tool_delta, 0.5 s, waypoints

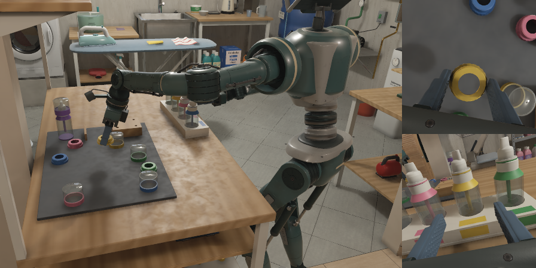R 0 563 1501, -93 8 -37, -37 1 93, 70. L -296 542 1064, -34 94 -2, -10 -1 99, 53. Base. Camera 639, 2 44 90, 100 -3 0

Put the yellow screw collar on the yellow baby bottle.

R500500500500500500500 L405654417498499507488 B500500500
